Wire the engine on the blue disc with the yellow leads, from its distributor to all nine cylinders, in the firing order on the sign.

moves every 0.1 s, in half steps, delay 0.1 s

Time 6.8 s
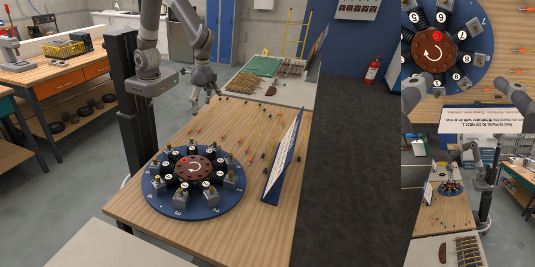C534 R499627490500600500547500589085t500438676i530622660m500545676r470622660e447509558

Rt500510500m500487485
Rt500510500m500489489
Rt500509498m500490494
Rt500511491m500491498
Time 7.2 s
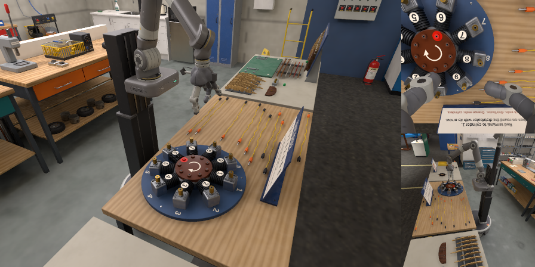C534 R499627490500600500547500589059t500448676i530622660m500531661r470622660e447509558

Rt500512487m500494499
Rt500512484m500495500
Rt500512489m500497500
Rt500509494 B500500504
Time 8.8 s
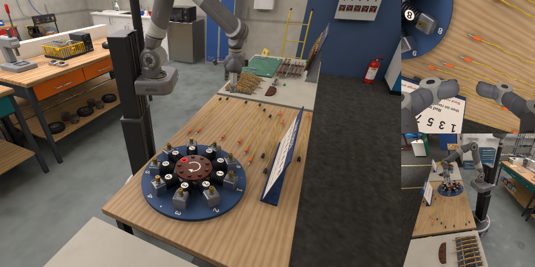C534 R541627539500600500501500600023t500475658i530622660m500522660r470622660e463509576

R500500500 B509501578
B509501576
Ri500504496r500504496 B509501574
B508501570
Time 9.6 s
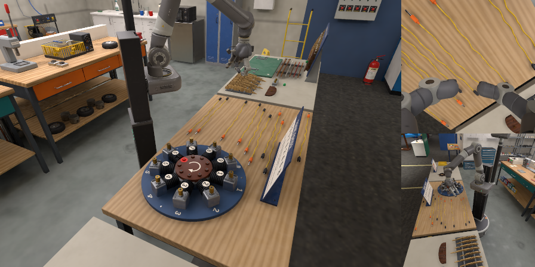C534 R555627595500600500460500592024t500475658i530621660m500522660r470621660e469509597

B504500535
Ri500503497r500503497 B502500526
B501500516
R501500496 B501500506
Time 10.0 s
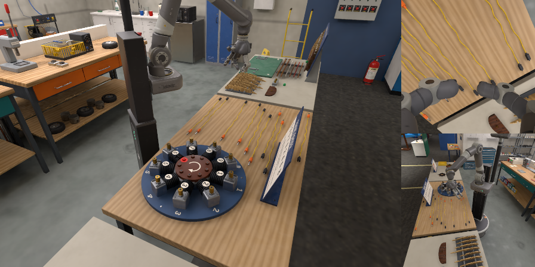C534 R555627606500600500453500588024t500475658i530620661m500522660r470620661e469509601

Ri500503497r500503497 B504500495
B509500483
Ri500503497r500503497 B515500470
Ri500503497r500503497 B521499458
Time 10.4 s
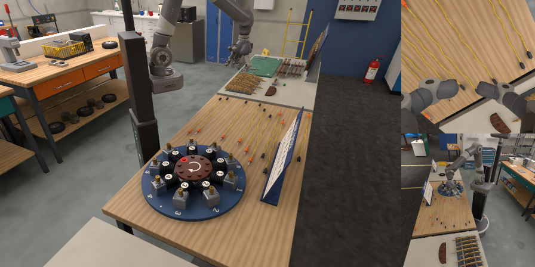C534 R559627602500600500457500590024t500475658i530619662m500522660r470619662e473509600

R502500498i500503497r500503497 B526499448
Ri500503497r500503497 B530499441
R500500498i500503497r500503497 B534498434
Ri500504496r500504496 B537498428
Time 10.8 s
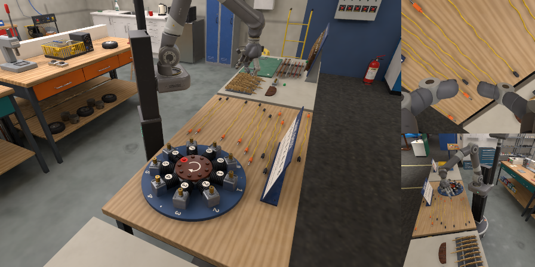C534 R571627583500600500473500596024t500475658i530616664m500522660r470616664e487509597

B539497425
Ri500506495r500506495 B540497423
R500500498 B540497425
B538497428
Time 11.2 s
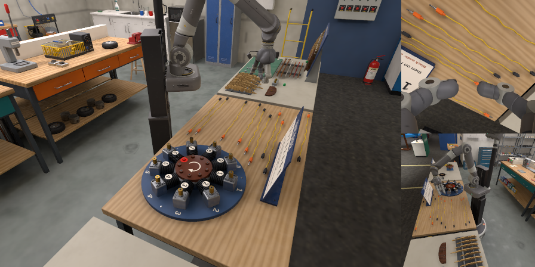C534 R583627556500600500496500600024t500475658i530617664m500522660r470617664e504509589

Ri500505496r500505496 B536498431
Ri500505496r500505496 B533498438
Ri500505496r500505496 B529498445
Ri500504496r500504496 B524499454
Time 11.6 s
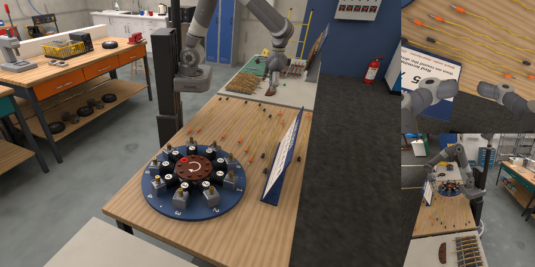C534 R588627531500600500516500599024t500475658i530622660m500522660r470622660e516509579

Ri500503497r500503497 B518499466
R499498503 B512499476
B506499488
R501500504
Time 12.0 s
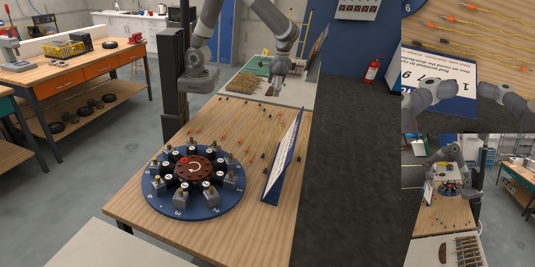C534 R588627521500600500524500597024t500475658i530624657m500522660r470624657e521509575

hold
hold
hold
R501498502500502500500 B500500500
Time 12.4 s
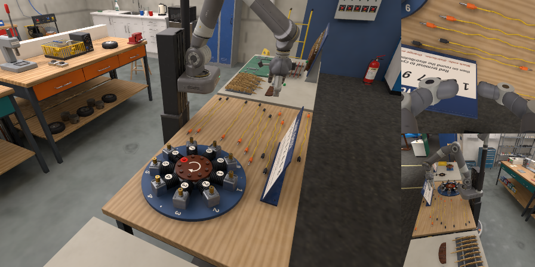C534 R588627522500600500524500597024t500475658i530624657m500522660r470624657e521509575

R509488513500512500500
R517484529500524500500
R530508549500542500500
R540540564502556499500
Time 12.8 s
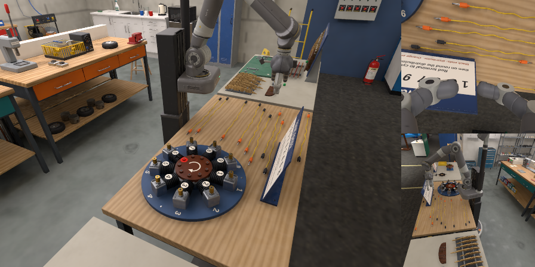C534 R592626528500600500542500591024t500475658i530624657m500522660r470624657e521509577

R544560569502558499500
R542566566502558499500
R539568565502558499500
R542568566501556497500
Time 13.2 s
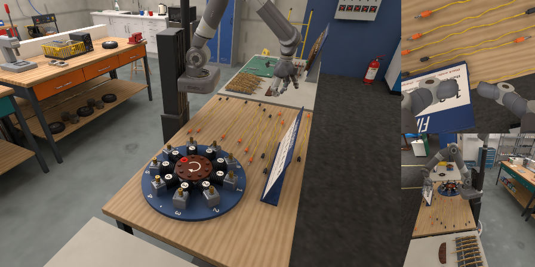C534 R601640543500600501577499563024t500475658i530624657m500522660r470624657e531512579

R542568566501556497500
R540568567501558497500
R540568564501558497500
R540568564501556497500
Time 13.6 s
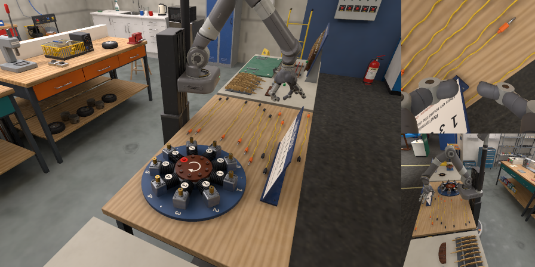C534 R611655557501600500597499524024t500475658i530624657m500522660r470624657e544518585

R542568566501556497500
R540568564501556497500e558542550
R538570561501554497500
R538570557499550496500
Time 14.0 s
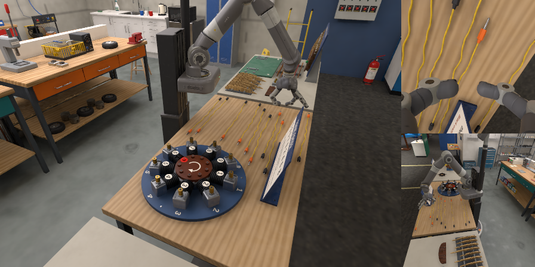C534 R620671571502600500598498481024t500475658i530624657m500522660r470624657e557528595

R537574548499542498500
R535572539499534498500
R527564526501522497500
R518550512501512497500
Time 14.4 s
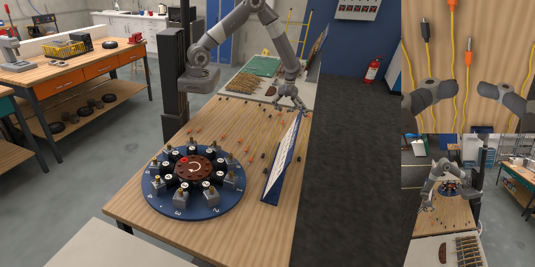C534 R627686580502600498590497456024t500475658i530624657m500522660r470624657e568540603

R509526503
hold
hold
hold
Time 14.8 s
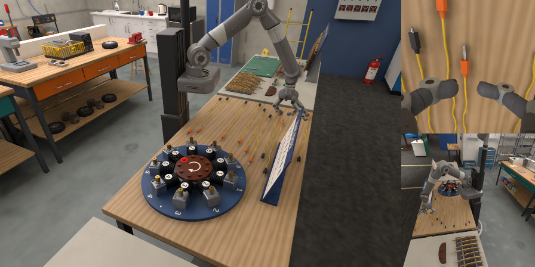C534 R628690581503600498589497454024t500475658i530624657m500522660r470624657e570542603

hold
hold
R500502500
R498508501
R499510503
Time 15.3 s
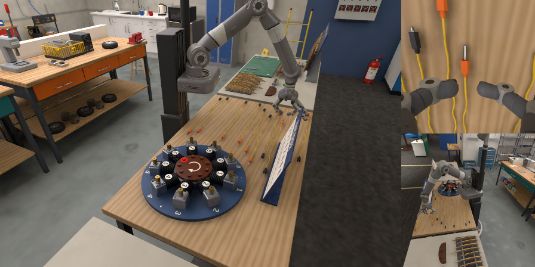C534 R628690581503600499589497454024t500475658i530624657m500522660r470624657e570543603

R501510502500498500500
R501510502
R501512502
R501512502500498500500
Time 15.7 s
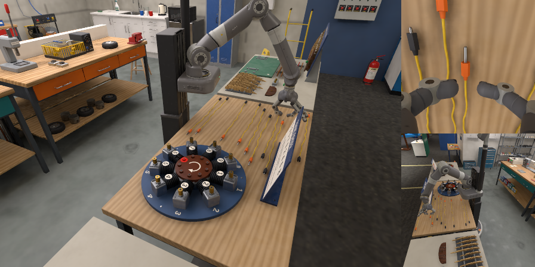C534 R628693581503600498589497455024t500475658i530624657m500522660r470624657e571544603

R501510502
R499510503
R499510503
R501510502500498500500
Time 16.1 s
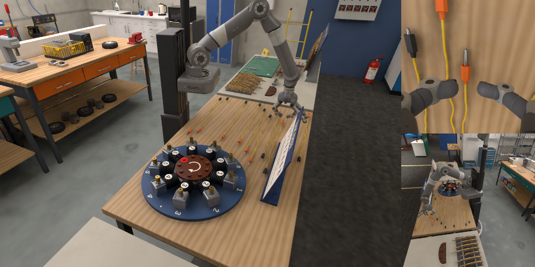C534 R628695582503600498590497456024t500475658i530624657m500522660r470624657e572546603

R501510502
R501510502
R501510502
R501512502499498498500
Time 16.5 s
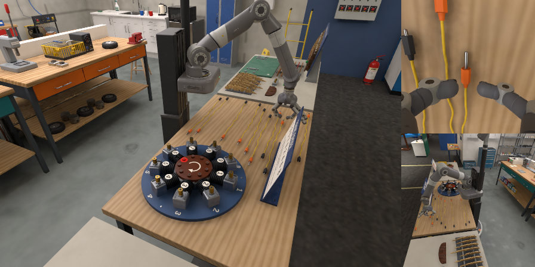C534 R629698582503600498590497456024t500475658i530624657m500522660r470624657e573548603

R501512502
R499510503500498500500
R499510503
R500512500
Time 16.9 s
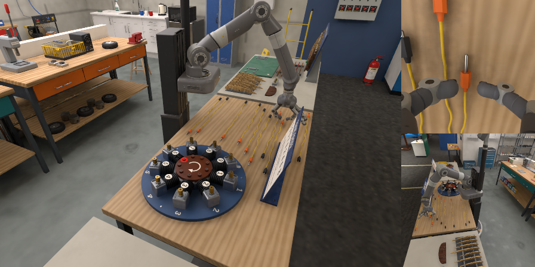C534 R629700583503600498591496458024t500475658i530624657m500522660r470624657e574549603

R500512500
R500510500
R498510501
R498510501
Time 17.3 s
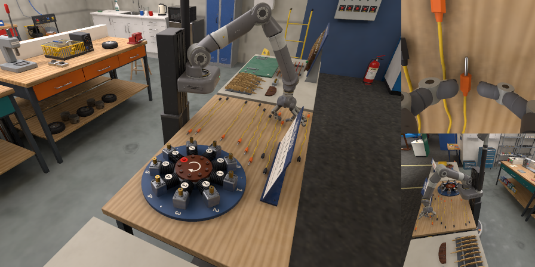C534 R629703583503600498591496458024t500475658i530624657m500522660r470624657e575551603

R500512500
R500512500
R500510500
R502510499
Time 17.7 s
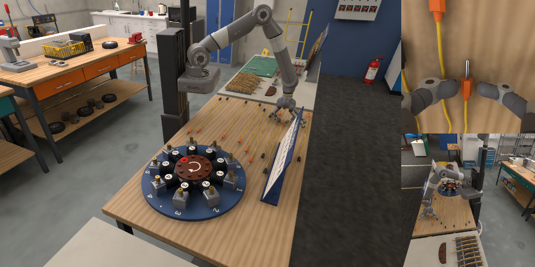C534 R629705583503600498591496458024t500475658i530624657m500522660r470624657e577553602

R502510499
R500506500
hold
Rt500501500
hold
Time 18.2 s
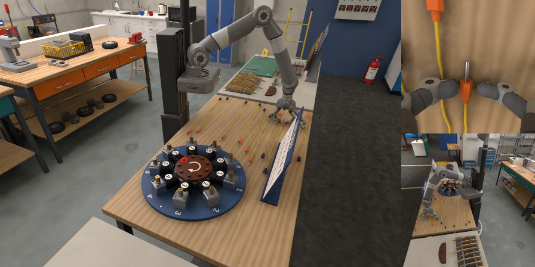C534 R629706583503600498591497458024t500475658i530624657m500522660r470624657e577554602

hold
R499500498
R499500496t500505500m500495500
R499500496
R499500498m500495500
Rt500504500m500495500
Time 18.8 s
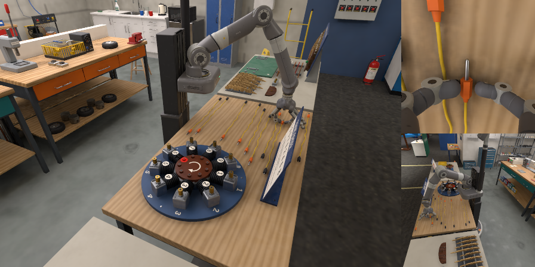C534 R629706582503600498591496458016t500479658i530624657m500518660r470624657e577553602

Rm500495500
Rt500504500m500495500
Rt500504500m500498500
Rt500502498i500499501m500497498r500499501
Rt500503498i500495505m500494497r500495505
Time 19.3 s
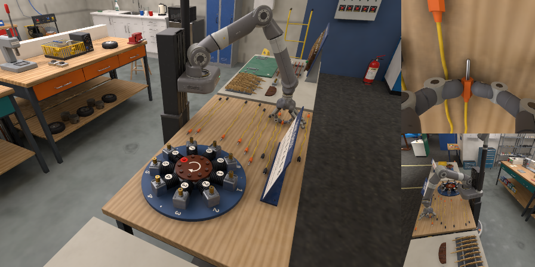C534 R628706582503600498591496458010t500481659i530624657m500515661r470624657e577553602

Ri500493506r500493506
Ri500493506r500493506
hold
Ri500496503r500496503
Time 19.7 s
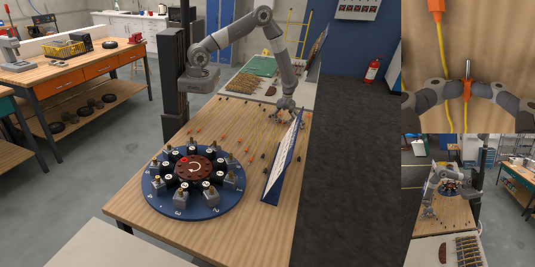C534 R629706582503600498591496458009t500482658i530617664m500514660r470617664e577553602

R500500500
R500496500
R500482500i500497502r500498502
R500444500
R500408500t500504498i500496502m500494497r500498501
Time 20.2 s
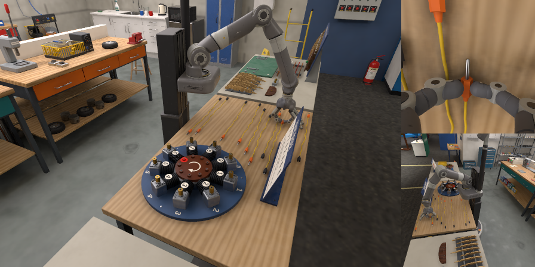C534 R629703582503600498591496458008t500482658i530613666m500513660r470614666e574549602

R497392499i500495503m500493497r500500499
R500390500t500505498i500494504r500499500
R502390499501500502500i500493504m500492496r500494504
R500388500t500506497i500492504m500491495r500492505e446446509
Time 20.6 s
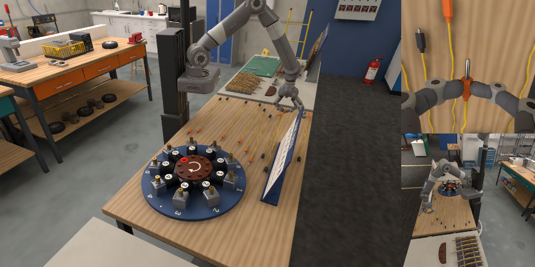C534 R629680582504600498591496458007t500482658i530608670m500513660r470612666e562534604

R497388499i500493504m500489495r500492505e446452509
R498388501499498503500t500506497i500493503r500492504
R500390500501500504500i500494503r500492504
R502390499m500490494r500493504
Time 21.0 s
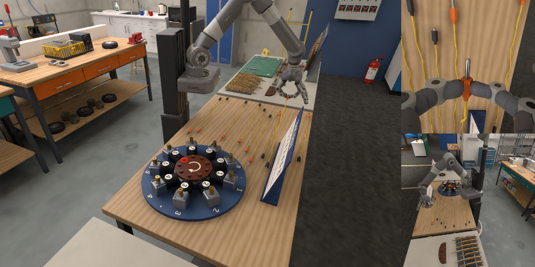C534 R628655582503600499591496458007t500482658i530598674m500512661r470602673e550524604

R502388499r500494503
R500388500
R500388500
R502390499499498503500
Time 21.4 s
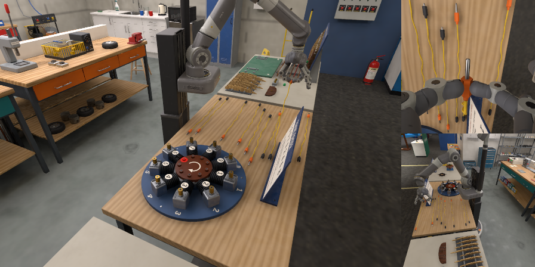C534 R628630582503600499591497458007t500482658i530596676m500512661r470596676e539516602

R501390497
R502390499501500504500
R500388500
R502390499
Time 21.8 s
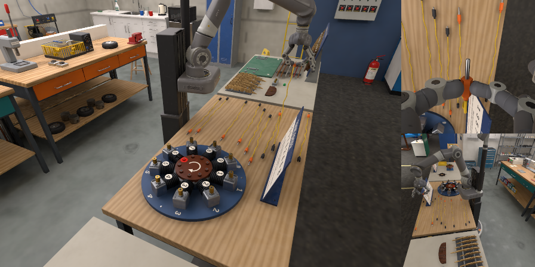C534 R628606582501600499591499458007t500482658i530596676m500512661r470595676e532513599

R502390499501498502500
R503394501501490502500
R510414508499468503500
R516436513499446503500
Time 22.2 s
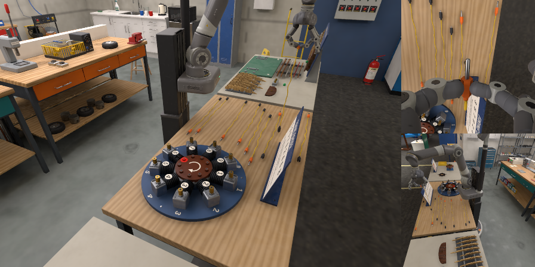C534 R629582582501600500593499464007t500482658i530596676m500512661r470595676e531512598

R522464514499434503500e522510504
R522486514500432500500e522510504
R520498516500432500500
R517498515500432500500
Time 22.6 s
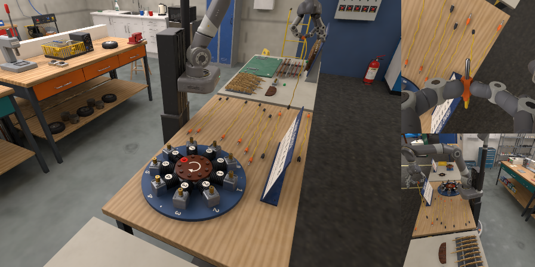C534 R633576586500600500599500513007t500482658i530596676m500512661r470595676e535514598

R519500514500434500500
R520500516500434500500
R520500516500432500500
R519500514500432500500
